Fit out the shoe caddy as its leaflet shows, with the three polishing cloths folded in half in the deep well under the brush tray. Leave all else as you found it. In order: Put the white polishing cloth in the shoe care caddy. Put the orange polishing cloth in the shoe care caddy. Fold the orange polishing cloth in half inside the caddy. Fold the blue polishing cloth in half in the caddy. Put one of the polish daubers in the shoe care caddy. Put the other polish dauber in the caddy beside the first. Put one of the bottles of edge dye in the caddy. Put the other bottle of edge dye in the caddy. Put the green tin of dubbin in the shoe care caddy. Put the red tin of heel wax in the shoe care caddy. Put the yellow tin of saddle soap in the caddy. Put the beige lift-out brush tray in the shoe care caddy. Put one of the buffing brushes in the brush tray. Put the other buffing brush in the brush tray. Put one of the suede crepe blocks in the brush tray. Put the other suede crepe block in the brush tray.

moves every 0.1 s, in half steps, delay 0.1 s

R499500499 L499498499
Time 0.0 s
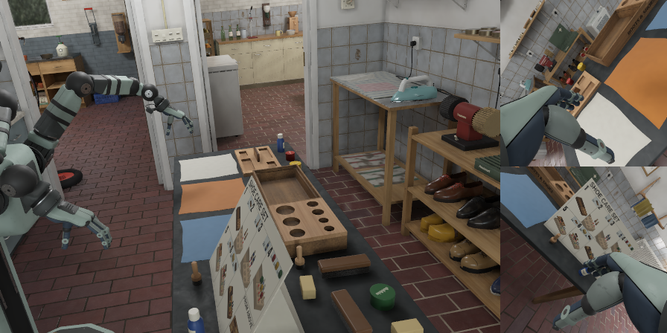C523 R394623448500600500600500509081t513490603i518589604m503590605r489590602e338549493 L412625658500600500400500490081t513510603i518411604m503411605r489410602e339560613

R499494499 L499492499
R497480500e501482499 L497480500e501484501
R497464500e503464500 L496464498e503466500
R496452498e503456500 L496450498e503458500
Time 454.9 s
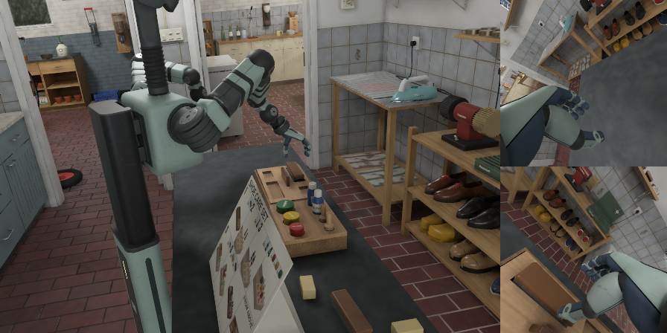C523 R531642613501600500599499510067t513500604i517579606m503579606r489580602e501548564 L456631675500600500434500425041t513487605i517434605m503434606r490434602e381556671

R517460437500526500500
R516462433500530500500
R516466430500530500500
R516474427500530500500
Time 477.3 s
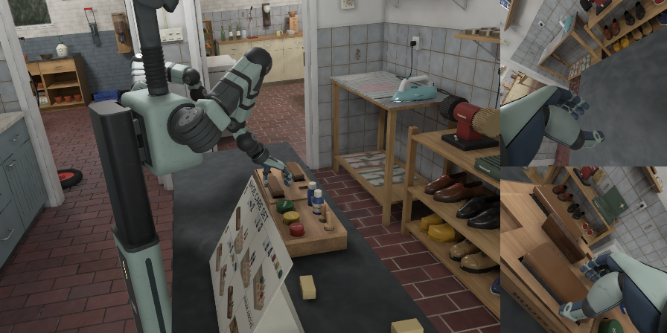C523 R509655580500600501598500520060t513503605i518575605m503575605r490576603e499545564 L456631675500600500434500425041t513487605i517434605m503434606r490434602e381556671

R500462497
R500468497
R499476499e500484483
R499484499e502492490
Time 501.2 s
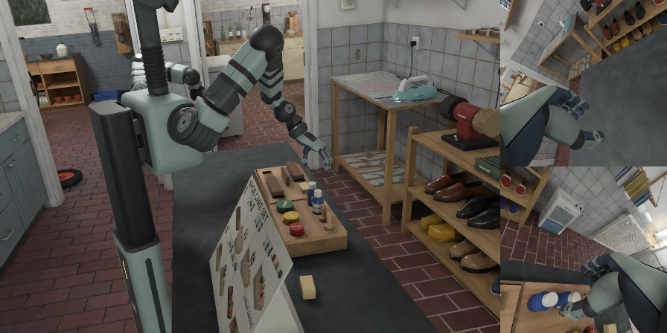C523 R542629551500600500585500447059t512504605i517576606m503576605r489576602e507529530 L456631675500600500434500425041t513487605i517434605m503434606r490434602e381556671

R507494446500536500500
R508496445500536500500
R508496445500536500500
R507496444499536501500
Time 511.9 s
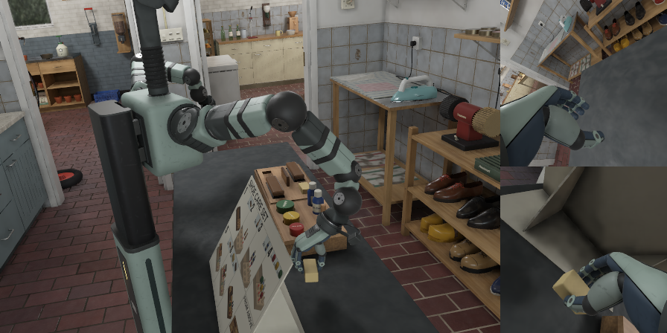C523 R524661463500600500400500497029t513515605i518557606m503557605r489556602e513560473 L456631674500600500434500425041t513487605i517434605m503434606r490434602e381556671

R518444516500484500500r501499500
R519448520500482500500
R522452526500476500500
R526458530500472500500
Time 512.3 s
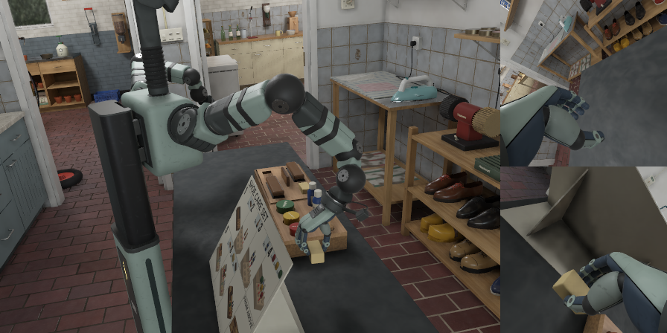C523 R528648467500600500401500485029t513515605i518557606m503557605r490556602e514551479 L456631675500600500434500425041t513487605i517434605m503434606r490434602e381556671

R525464535500468500500
R525468537500466500500
R527468537500464500500
R527470537500464500500
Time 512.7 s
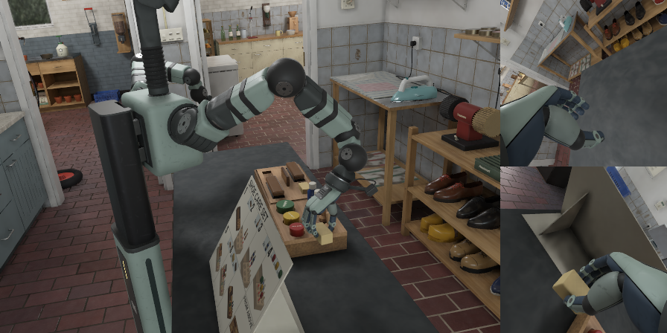C523 R533640473500600500406500465029t513515605i518557606m503557605r490556602e515544489 L456631675500600500434500425041t513487605i517434605m503434606r490434602e381556671

R526470539500466500500
R523470539500466500500
R519476537501464499500
R515480539501464499500
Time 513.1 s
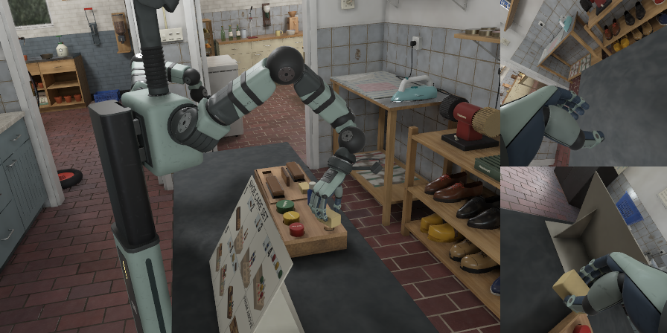C523 R540633483500600500421500439029t513515605i518557606m503557605r490556602e516539500 L456631675500600500434500425041t513487605i517434605m503434606r490434602e381556671

R509486541500466500500t501513498
R506490541500466500500
R503492541500464500500
R502494542500464500500
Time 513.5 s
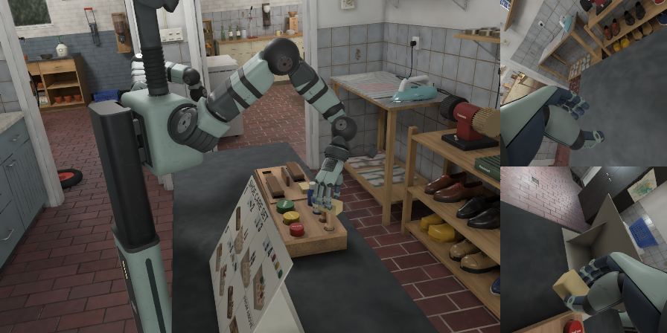C523 R543630492500600500441500420029t513515605i518557606m503557605r490556602e514535508 L456631675500600500434500425041t513487605i517434605m503434606r490434602e381556671

R502494542500464500500
R502492540501466501500
R503492541503466500500
R503494541501466499500
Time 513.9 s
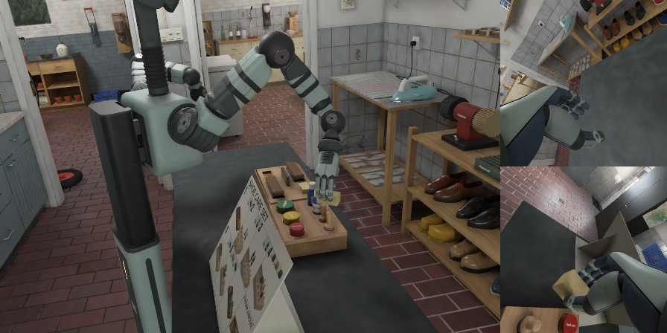C523 R544629501500600500464500407029t514515605i518557606m503557605r490556602e511532515 L456631675500600500434500425041t513487605i517434605m503434606r490434602e381556671

R502494540500464500500
R502494542500464500500
R502494542500466500500
R502494540500466500500t502513497i499492498m500496498r499499500
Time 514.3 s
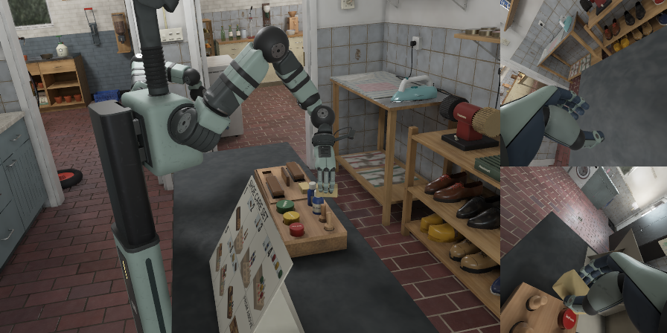C523 R544628511500600500491500400029t514515605i518557606m503557605r490556602e508529521 L456631675500600500434500425041t513487605i517434605m503434606r490434602e381556671

R503494541501464499500
R502494540501464499500
R500494541500466500500
R499496542500466500500
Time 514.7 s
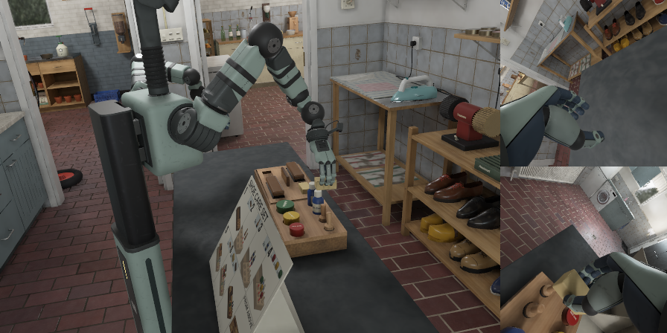C523 R545627521500600500518500402029t515515604i517557606m503556604r489556602e505526526 L456631675500600500434500425041t513487605i517434605m503434606r490434602e381556671

R495498547501464501500t499513498r501498500
R489498549501464501500
R485500551501466499500
R483502552501466499500
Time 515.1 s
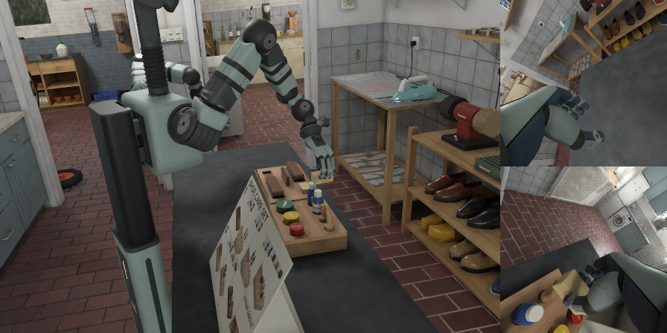C523 R544626531500600500544500410029t514515605i517557606m503556604r489555602e501525531 L456631675500600500434500425041t513487605i517434605m503434606r490434602e381556671

R482504553500466500500
R480504555500464500500
R477504555500464500500
R479502553501466501500
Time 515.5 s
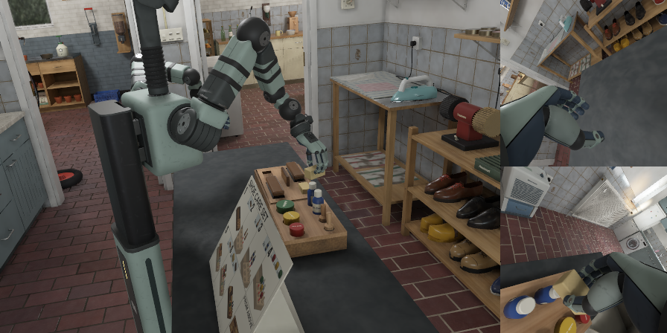C523 R540627544500600500566500425029t514515605i517557606m503556604r490555602e497524537 L456631675500600500434500425041t513487605i517434605m503434606r490434602e381556671

R480502555501466501500
R482502553501464499500
R480504552501464499500
R479504553501466501500
